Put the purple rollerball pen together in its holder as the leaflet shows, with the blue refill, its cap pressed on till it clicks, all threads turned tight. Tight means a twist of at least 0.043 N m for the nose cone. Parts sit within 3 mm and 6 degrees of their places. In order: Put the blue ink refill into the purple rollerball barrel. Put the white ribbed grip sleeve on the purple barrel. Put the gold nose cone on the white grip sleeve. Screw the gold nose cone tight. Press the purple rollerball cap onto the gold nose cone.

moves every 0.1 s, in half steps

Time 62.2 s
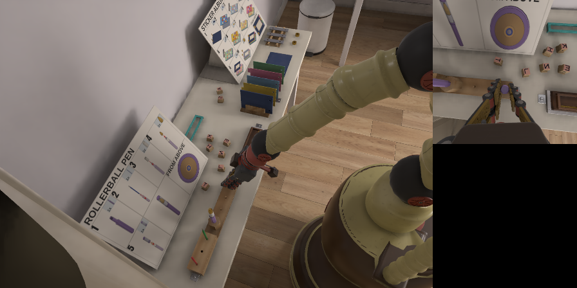C556 R482739374459591510524500597017e576594352

R503464500
R503430500
R504406499
R503400500
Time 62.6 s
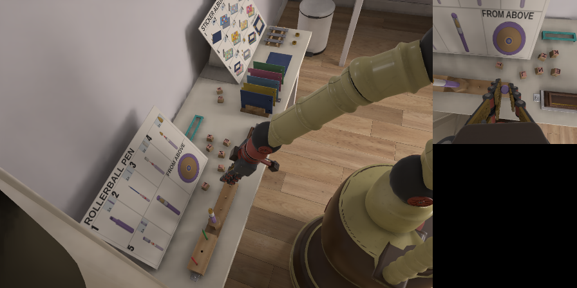C556 R482730374458590510524500597016e584590350

R501398499
R499400493500498500500
R492408474500494500500
R484420452500488500500
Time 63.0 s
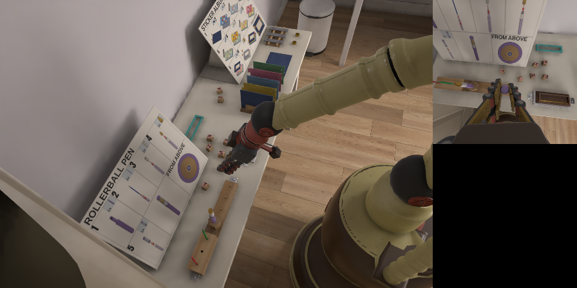C556 R481707372458590510522500598016e597586347

R474442429500482500500
R465464414499480499500
R466480409499478499500
R465484411499478501500
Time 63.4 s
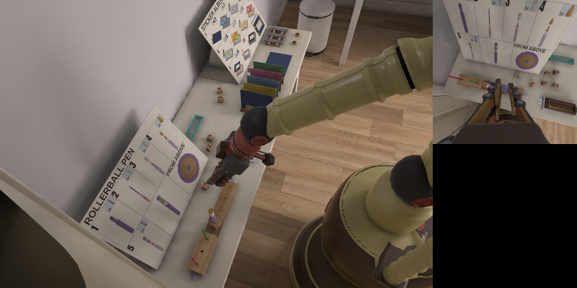C556 R474699355458591505509499600016e596585345

R472492421499482501500
R479504437497486500500
R485514459497490500500
R493518479499494501500
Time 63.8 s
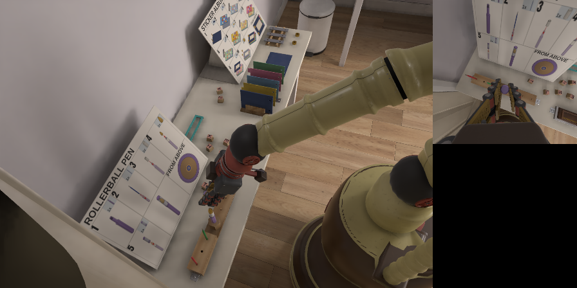C556 R469700342458591500498499600016e591586344

R500512492
hold
hold
hold
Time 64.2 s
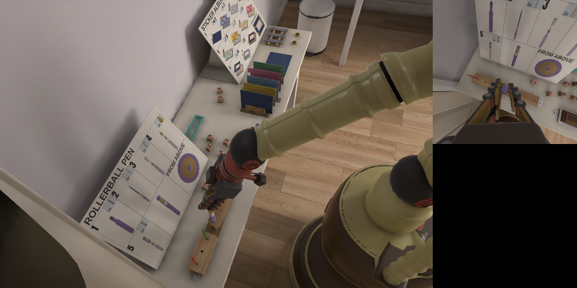C556 R469701341458591499497499600016e591586344

hold
R503498500
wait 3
R501502501
R499510501
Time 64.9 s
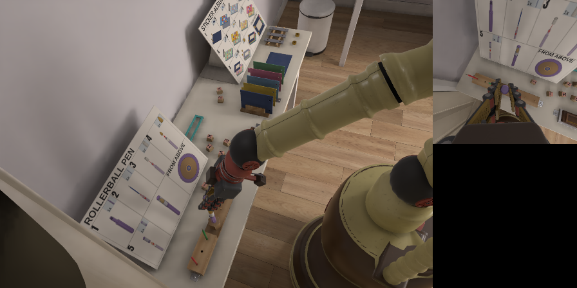C556 R469702341458591499497499600016e590586344

R499520501
R501526501
R504532502
R503534500
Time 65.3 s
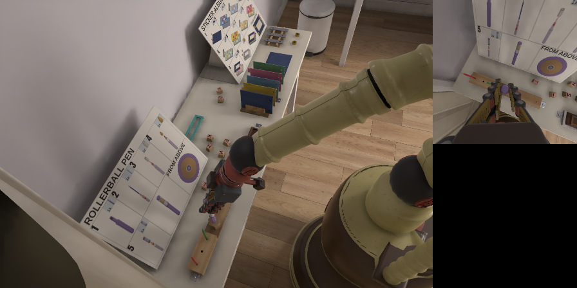C556 R469709341458591499497499600016e587587344

R503534500
R503532500
R503526500
R503522500
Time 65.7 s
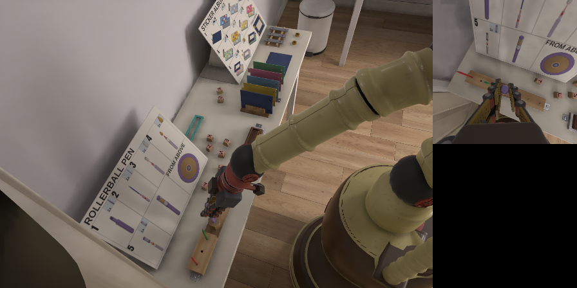C556 R468716341458591499497499600016e583589344

R503516500
R503512500
R503508500
R503512500
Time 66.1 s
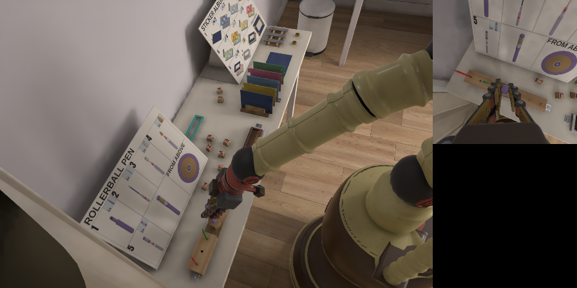C556 R469718341457590499497499600016e581589344

R503514500
R501514501
hold
R503512500
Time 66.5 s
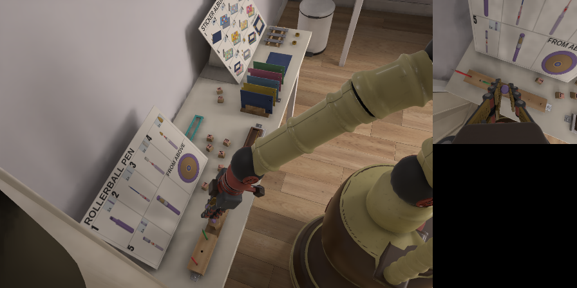C556 R468718341458591499497499600016e580590344

R503506500
R503500500
R503494500
R504490502
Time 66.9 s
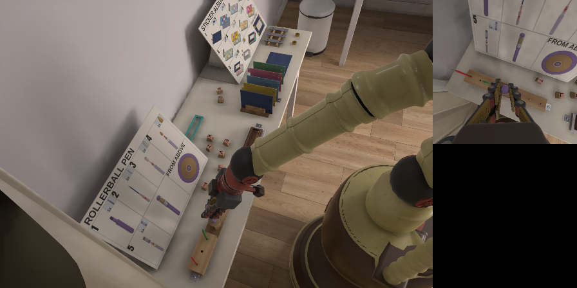C556 R468718341458591500497499600016e581589344

hold
R503490500
hold
hold
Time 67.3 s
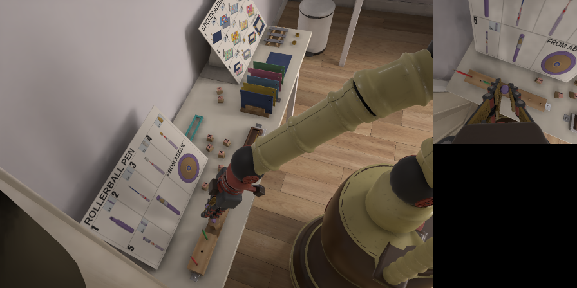C556 R469717341458591499497499600016e582589344

hold
R501500501
R501504501499500501519
hold
hold
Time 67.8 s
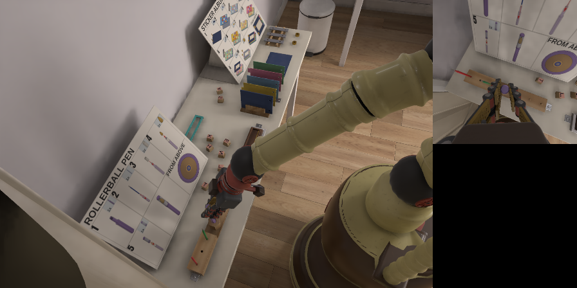C556 R468718341458591499497500600017e581589344

hold
hold
hold
hold
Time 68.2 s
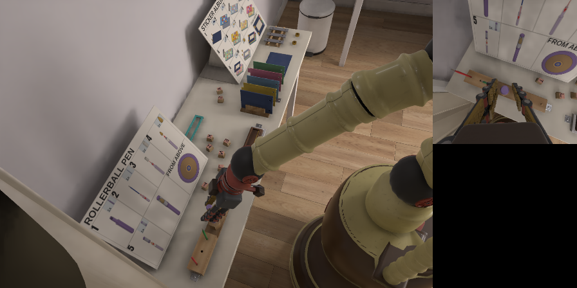C556 R468718341457590499497500600035e581589344

hold
R506492500
R517468500
R531438501
R538416502
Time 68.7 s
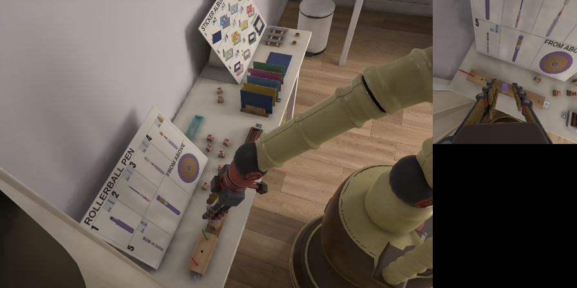C556 R471712341457590499497500600035e588588344

R538408502
R531412501
R525422501
R517438500
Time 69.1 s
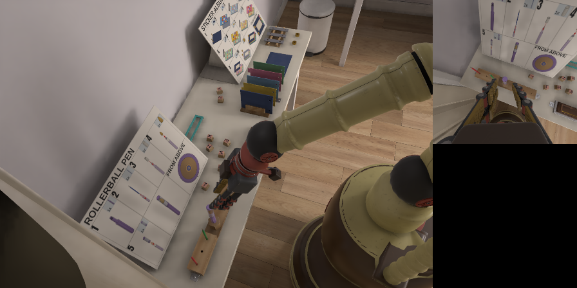C556 R478694341457590499497500600035e602585345

R513452502
R508472500
hold
hold
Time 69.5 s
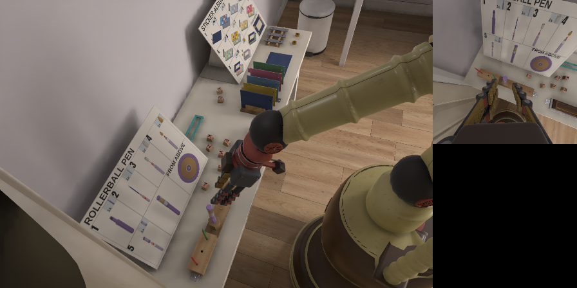C556 R479688341457590499497500600035e606584345

hold
hold
hold
hold
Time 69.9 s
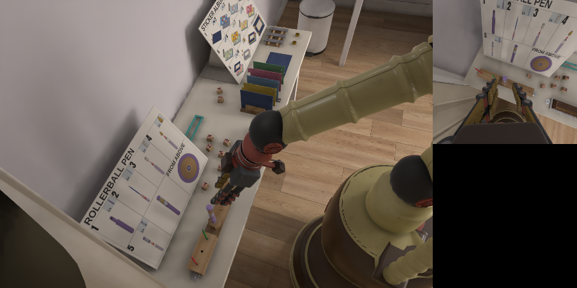C556 R479688341457590499497500600035e606584345

hold
hold
hold
hold
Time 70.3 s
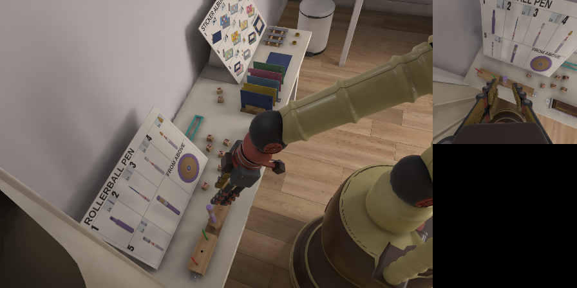C556 R479688341457590499497500600035e606584345

done
